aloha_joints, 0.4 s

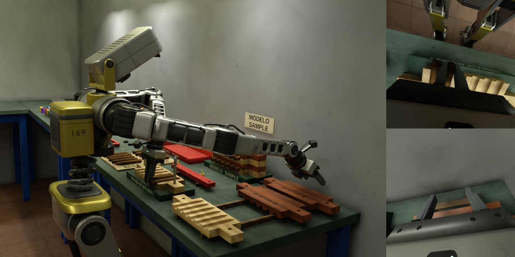R joints 78 34 -88 38 -99 30 8, 744 -369 938, 76 0 -65, 0 -100 0, 70. L joints 92 6 -104 120 -85 73 -68, 209 -29 917, -19 0 -98, 0 100 0, 17. Torso joints 431. Base. Camera -403 -1316 1400, 52 83 -19, 85 -53 3
[1.607, 0.098, -1.822, 2.096, -1.483, 1.267, -1.185, 0.16, 1.357, 0.590, -1.541, 0.665, -1.720, 0.517, 0.142, 0.63, 0.431, 0.000, 0.000, 0.000]

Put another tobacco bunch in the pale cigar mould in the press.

[1.609, 0.102, -1.820, 2.098, -1.480, 1.269, -1.188, 0.29, 1.357, 0.591, -1.541, 0.665, -1.720, 0.517, 0.142, 0.63, 0.431, 0.000, 0.000, 0.000]
